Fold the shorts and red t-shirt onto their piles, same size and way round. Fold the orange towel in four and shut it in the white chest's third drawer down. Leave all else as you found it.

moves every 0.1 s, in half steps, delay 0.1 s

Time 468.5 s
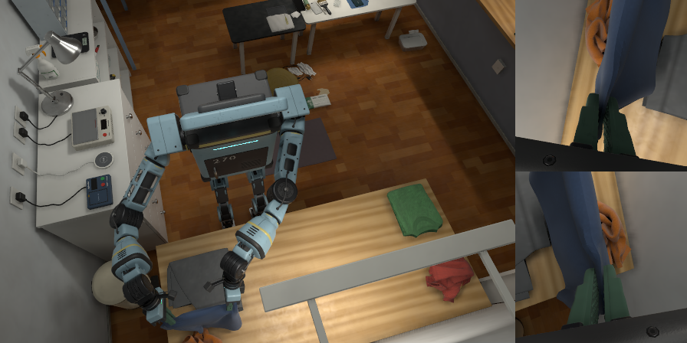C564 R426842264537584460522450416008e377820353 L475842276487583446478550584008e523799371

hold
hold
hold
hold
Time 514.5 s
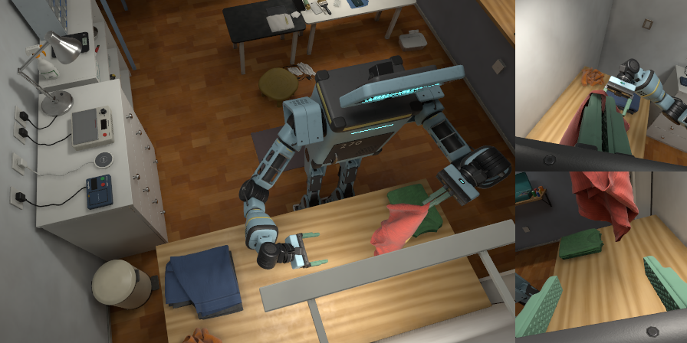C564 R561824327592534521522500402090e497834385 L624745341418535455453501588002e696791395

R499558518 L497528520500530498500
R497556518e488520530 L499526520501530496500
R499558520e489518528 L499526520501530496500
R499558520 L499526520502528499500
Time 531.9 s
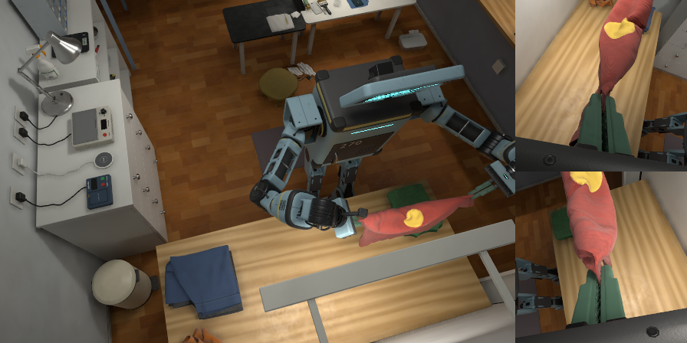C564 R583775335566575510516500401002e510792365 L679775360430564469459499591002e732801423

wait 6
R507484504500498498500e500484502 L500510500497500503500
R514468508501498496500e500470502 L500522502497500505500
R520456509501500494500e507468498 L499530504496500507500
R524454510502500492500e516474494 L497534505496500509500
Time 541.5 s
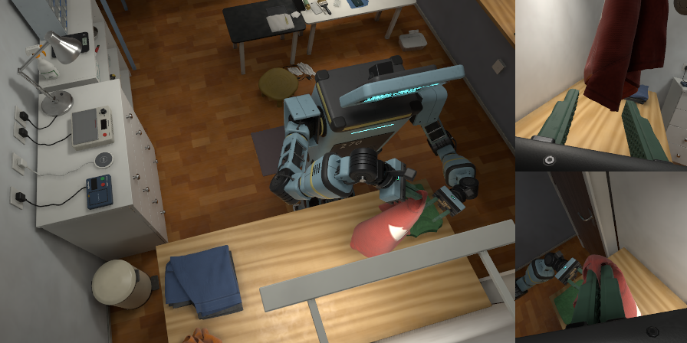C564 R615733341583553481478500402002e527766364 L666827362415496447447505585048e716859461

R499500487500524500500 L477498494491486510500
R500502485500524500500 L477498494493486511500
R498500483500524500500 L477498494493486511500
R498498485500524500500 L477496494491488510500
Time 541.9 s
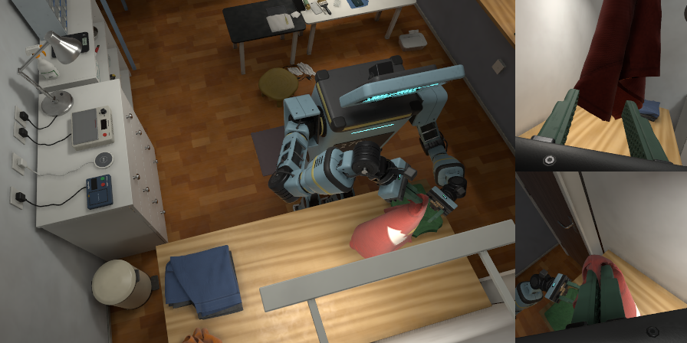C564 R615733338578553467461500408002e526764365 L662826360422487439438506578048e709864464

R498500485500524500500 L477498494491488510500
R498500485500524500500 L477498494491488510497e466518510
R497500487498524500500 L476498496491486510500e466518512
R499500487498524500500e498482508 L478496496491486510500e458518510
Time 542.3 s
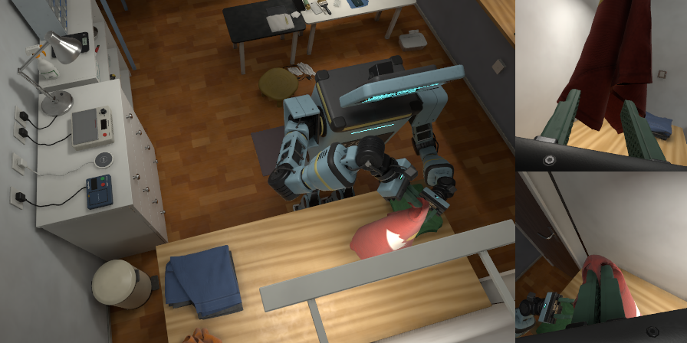C564 R615733335571553454445500416002e525762366 L657825359429477433431506572045e701869466

R499500487500524500500 L478498496493488511500e454518509
R497496489500522500500 L479496495494488509500
R497502487500522500500 L479500495494488509500
R497500487500522500500 L481498495492488508500
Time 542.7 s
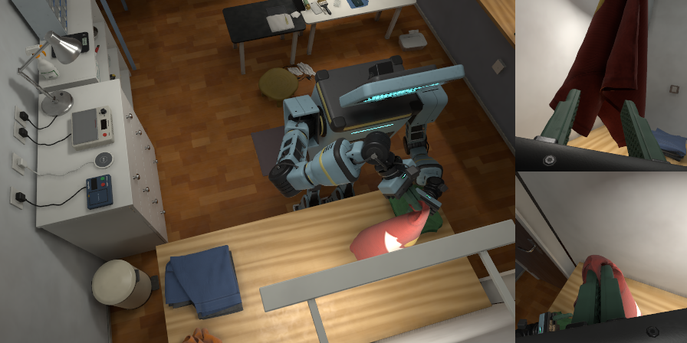C564 R614733332562553442432500427002e526758367 L652825358438468428424504565045e692872468

R497500489500520500500 L480498497492490508500
R499498489500518500500 L482498497494490509500
R498500491500518500500 L485498496494490509500
R498500491500518500500 L486498497494490507500
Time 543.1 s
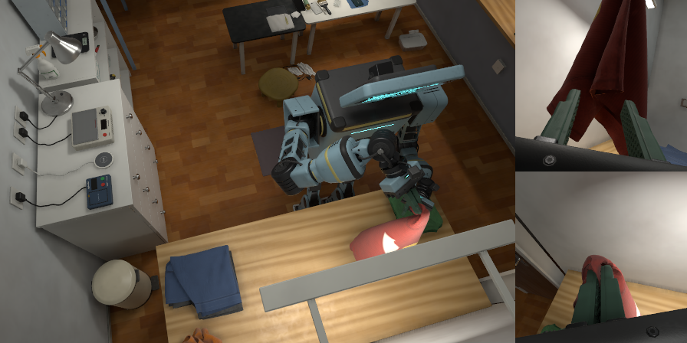C564 R614733330553553434422500437002e528756368 L648824357446461426419502558045e681875469

R498500491500516500500 L484498498496492507500
R498500491500514500500 L486498498496492507500
R498500493498514500500 L488500497495492505500
R497500495498512500500 L490500498495494503500
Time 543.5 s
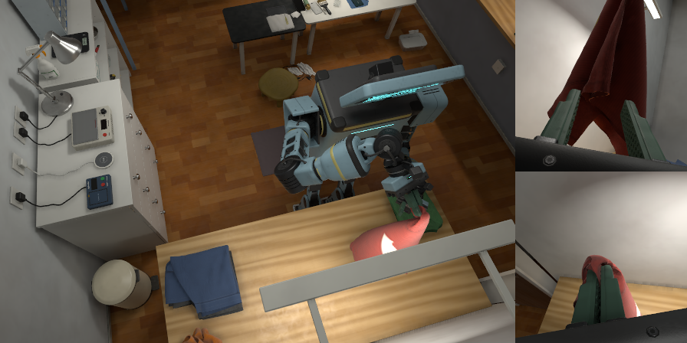C564 R613733328545553428415500447002e530754369 L645824357453455424415500552045e672877470

R499500498500506500500
L498500501500500502500
hold
hold
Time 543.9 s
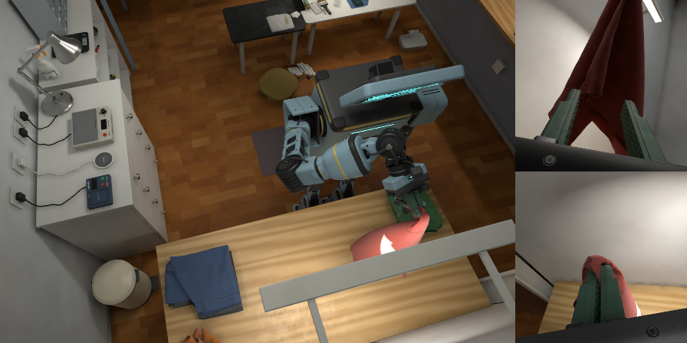C564 R613733327542553426413500450002e531753369 L644824357455453424414500551045e667877471

hold
hold
hold
hold
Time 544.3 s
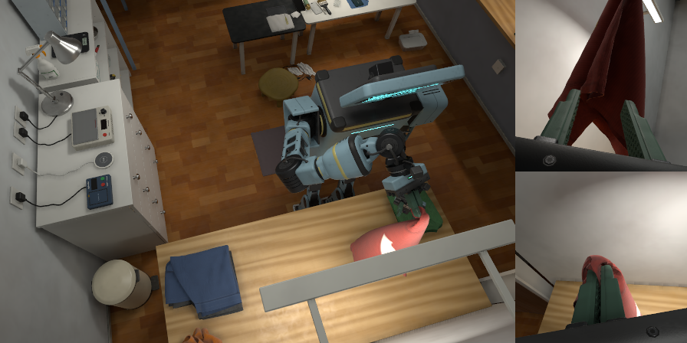C564 R613733328542553426413500450002e531753369 L644824357455453424414500551045e667877471

hold
hold
hold
L492498492500496500500
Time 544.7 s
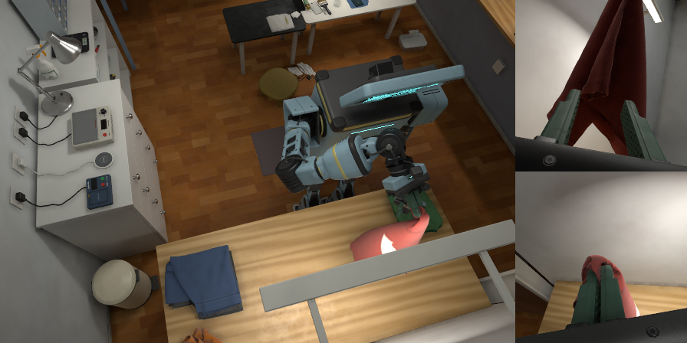C564 R613733327542553426413500450002e531753369 L644824357455453424414500551045e667877471

L484494481500492500500
L479490476500490500500
L478488472500488500503
L479486470500490500500
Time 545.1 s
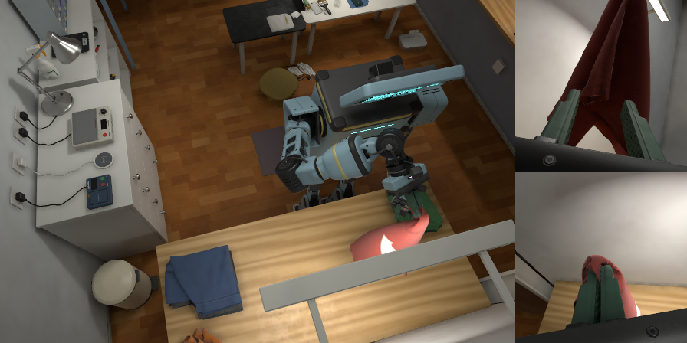C564 R613733327542553426413500450002e531753369 L641823353460453421411500546045e664877468

L477486467500492500500e500496467
L478482465e508496461
L480482464e505494458
L482484466
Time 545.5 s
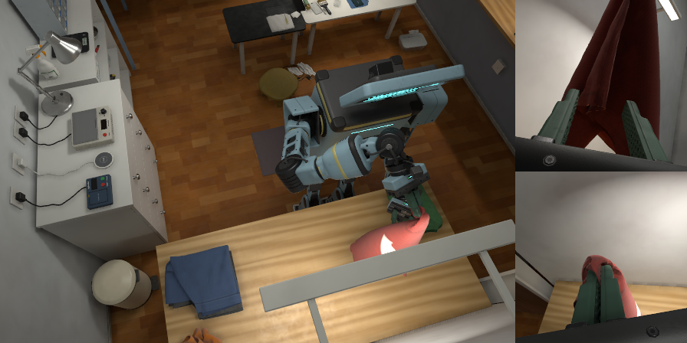C564 R613733327542553426413500450002e531753369 L636819345463453420409500541048e663876461

L485482469500500500497
L488484474500500500497
L491486477
L495492486
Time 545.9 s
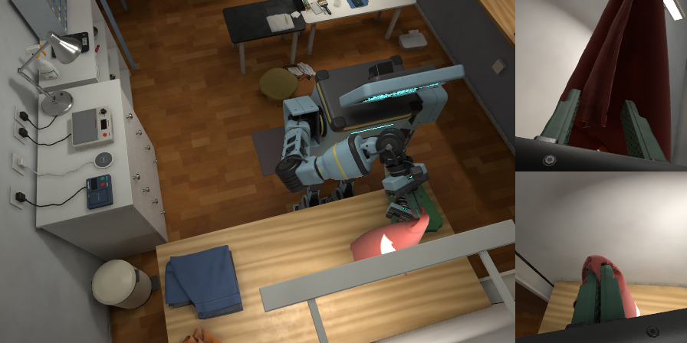C564 R613733327542553426413500450002e531753369 L633815339464453420409500541045e662874453

hold
hold
hold
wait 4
L500500500500500500460
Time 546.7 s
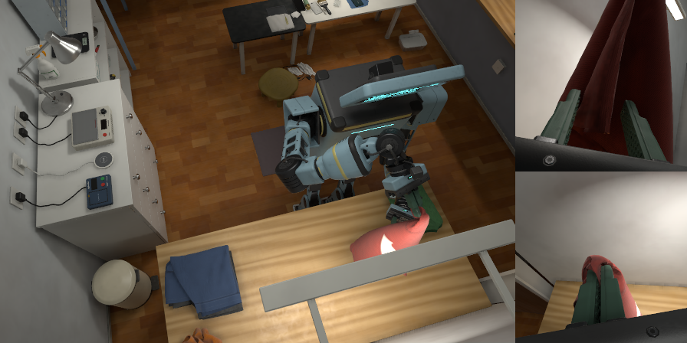C564 R613733327542553426413500450002e531753369 L633815338464453420409500541045e661874451

L500500500500500500460
L500500500500500500460
L500500500500500500471
hold
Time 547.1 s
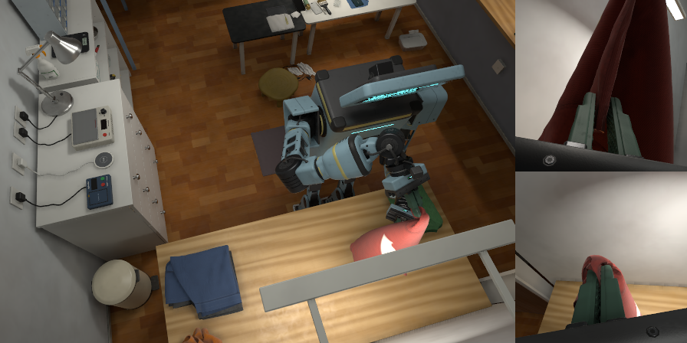C564 R613733327542553426413500450002e531753369 L633815338464453420409500541007e661874451

hold
hold
hold
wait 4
R490506499500496500500 L507492506503502497500
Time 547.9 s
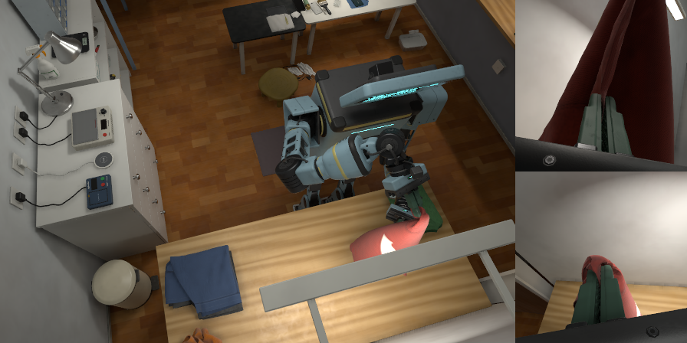C564 R613733327542553426413500450002e531753369 L633815338464453420409500541003e661874451

R480516499500492500500 L514488510508502494500e501502502
R474522497500490500500 L520486511512502495500e496500501
R472524497500488500500 L522484510514502495500e494500499
R471524499499486498500 L524478512514502493500e500498494
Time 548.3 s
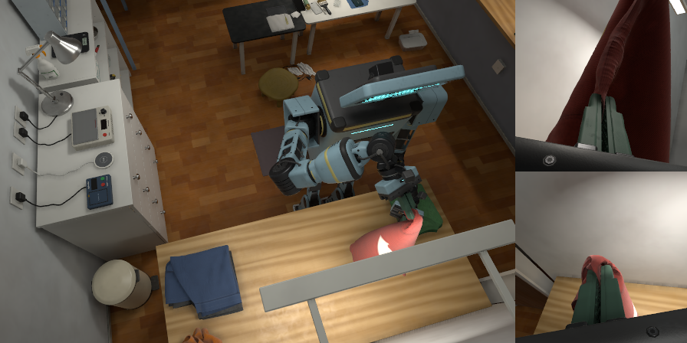C564 R609736327547553429416500445002e526756368 L636812340461459418410500543003e661874452

R469530498498484500500 L526480513515504491500e509496488
R469532500500482500500 L526478513515504491500e508496484
R469532500500482498500 L525476515517504492500e506494477
R468538498500482498500 L523474514518504492500
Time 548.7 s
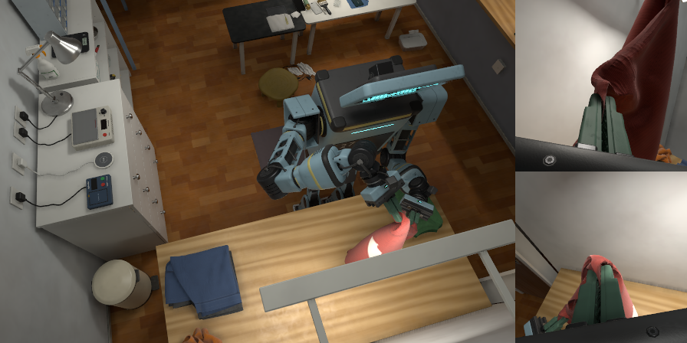C564 R602743327555552435424500435002e516764368 L641808343456471415411501545003e662873449

R467538500498480500500 L521472514518504492500
R471540501498480500500 L518470511519504490500
R473544501498480500500 L516470510519506489500
R475546502499478498500e452544519 L513468507519506489500
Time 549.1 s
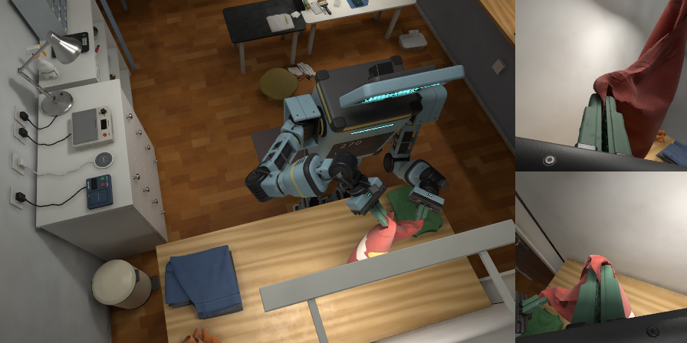C564 R596751327564551443434500425002e506774369 L645802346452486413412500548003e665871441

R477548502499478498500 L507468506519506490500
R477550502499478496500 L501466504517506490500
R479556503500478494500 L499466504518508488500
R480556505498478493500 L499464504518508488500
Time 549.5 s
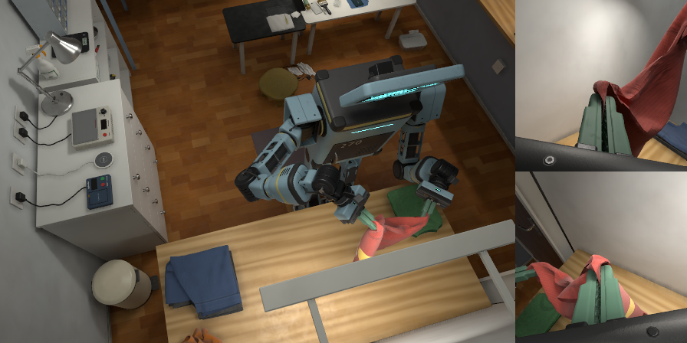C564 R591762327574548453446501416002e496784373 L647795347448502415415500552003e672864429

R480556505496478491500 L499462506518508488500
R482558506496478491500 L497462505516510488500
R482562506498478493500 L497460503516510488500e522438440
R486562505498478493500 L500462502518508488500
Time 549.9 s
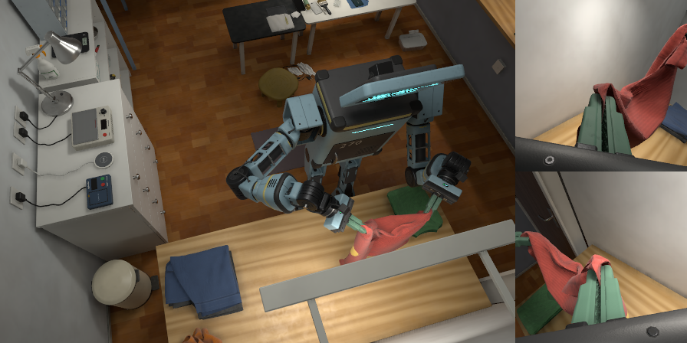C564 R586775329584542465461501408002e488795379 L646787348443518420418501558003e679852416

R488562505498478491500e474532528 L499460504518508488500
R490558506496478491500 L499460504516508488500e534428457
R493558504496478493500 L499462504515510489500e546428466
R499558506498480493500 L499462504515510489500e550428474
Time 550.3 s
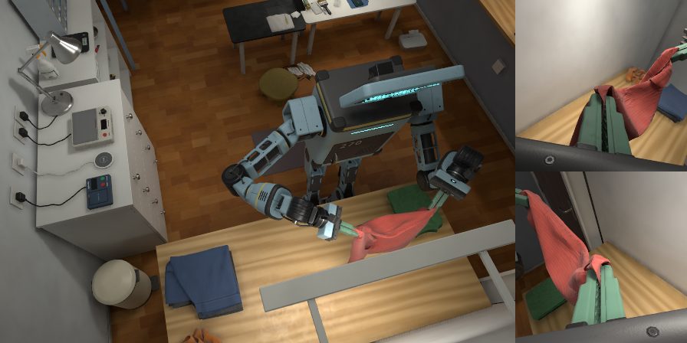C564 R584788330590536478476501403002e482802385 L646778349441533426422501563003e684838404

R503556505498482491500 L498464501513510491500e547428479
R507552506498482491500 L491464502511510490500e541430484
R511552507500482492500 L488466499509512490500e532432488
R513550507500482492500 L486466497509512490500e526432488
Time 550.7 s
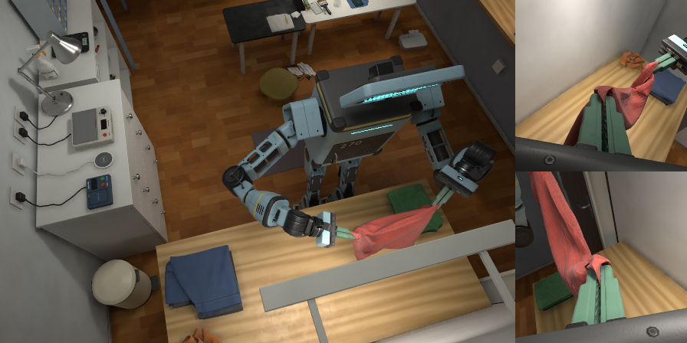C564 R585800331595531490489501401002e482809387 L645771349439544434427501568003e694822400

R514548508500482492500 L483466496508510492500e523432491
R516548508500484492500 L481470495508510492500e518436492
R518542509500486492500 L481470495506510491500e514436495
R520542509500486494500 L479472495506510491500e511440497
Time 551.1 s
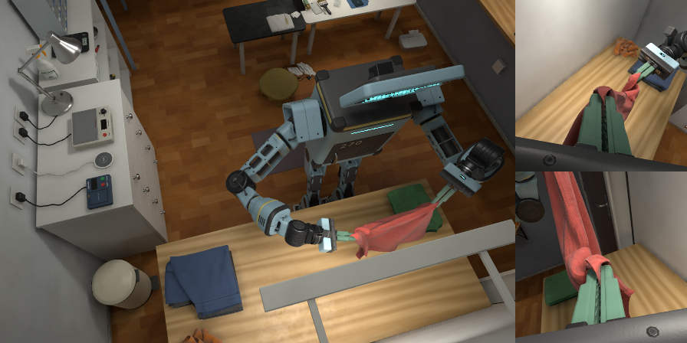C564 R588810333597524502502501400002e485817387 L641764348437553442433501574003e699807397

R520538509500486494500 L479472495506508493500e507442498
R521536507500488494500 L481476493508508494500e497450495
R521532507500488494500 L481478493505508495500
R519530507501490496500 L481480495505506495500
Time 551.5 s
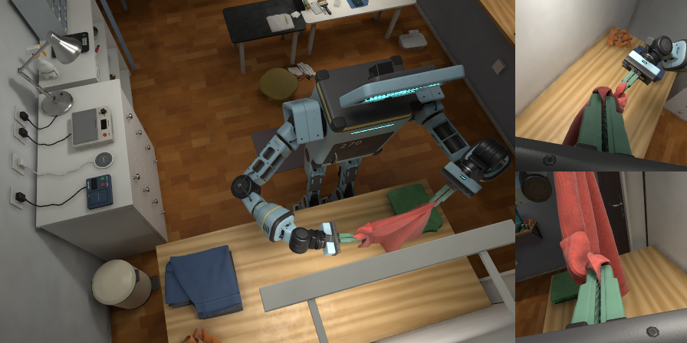C564 R593818335597520511511500401002e489824385 L636758347437559449438500578003e700795397

R514524508501492496500 L485482496503506495500e492464498
R509514504
R504506501500498500500 L500496500
L500500500
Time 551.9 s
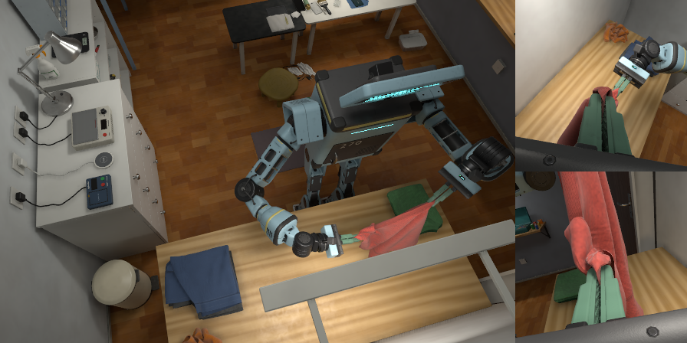C564 R595823336597517516516500401002e493828385 L634755346437562453440501580003e698788396

hold
hold
L500500500502500500500
hold
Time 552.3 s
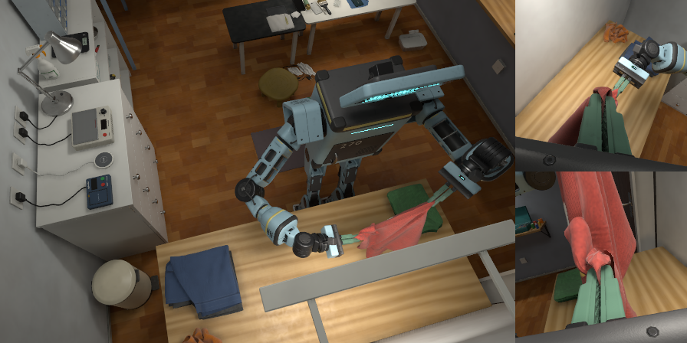C564 R595823336597517516516500401002e493828384 L634755346437562453440500580003e698788396

hold
hold
R500500502498498500538
hold
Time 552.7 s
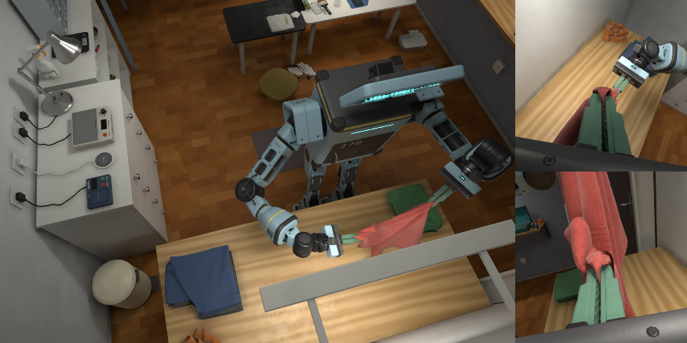C564 R595823336597518516516500401002e493828384 L634755346437562453440500580003e698788396

hold
hold
hold
hold
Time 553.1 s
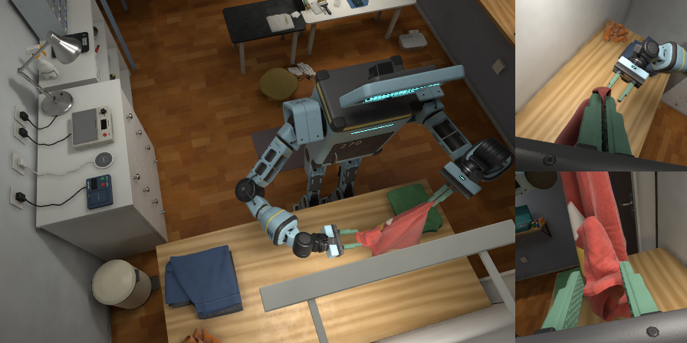C564 R595823336597517517517499401040e493828384 L634755346437562453440500580003e698788396

hold
hold
hold
hold
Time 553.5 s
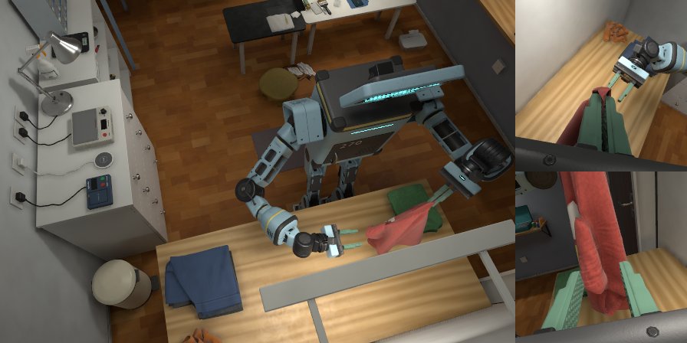C564 R595823336597517517517499401040e493828384 L634755346437562453440500580003e698788396

hold
hold
hold
hold
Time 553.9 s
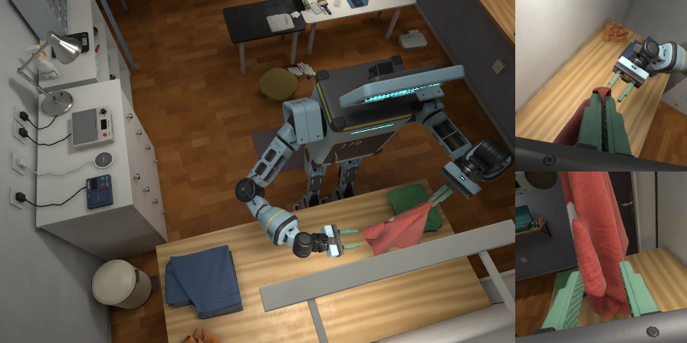C564 R595823336597517517517499401040e493828384 L634755346437562453440500580003e698788396

R496502499 L500500500503496503500
R492504498 L500500500509492506500
R490504498 L500500500510490509500
R491504496 L500500500512490509500
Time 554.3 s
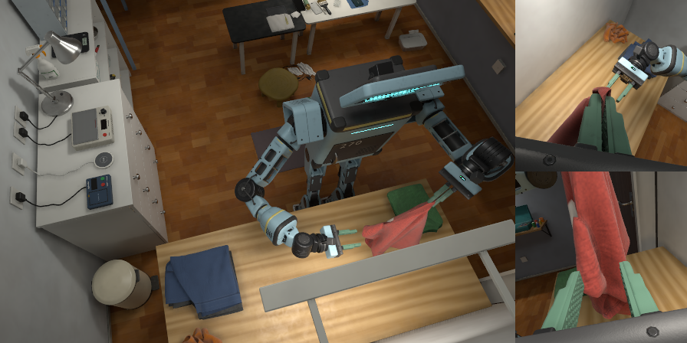C564 R594823336597517517517500401040e493828385 L634755346437562453437495577003e698788396

R491504496 L500500500513490512500
R490506498500500498500 L500498502513488512500
R490506499 L500500502513486512500
R490506498500500500503 L500500500515486512500
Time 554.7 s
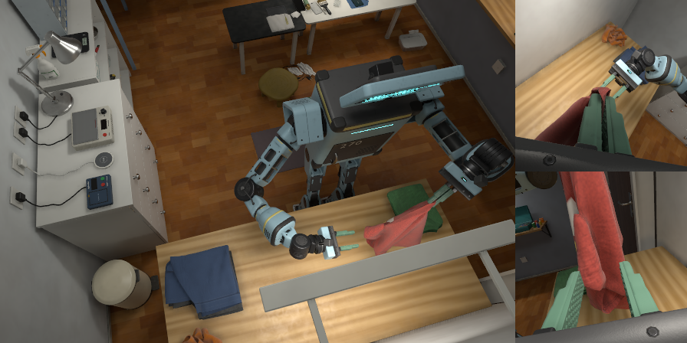C564 R592824335597517517517500401040e493829385 L634755346436561453431483571003e697789396

R488506497500500500500 L500500500517486513500
R488506497 L500500500517484513500
R489506495 L500500500517484513500
R489506495 L500500500519484515500
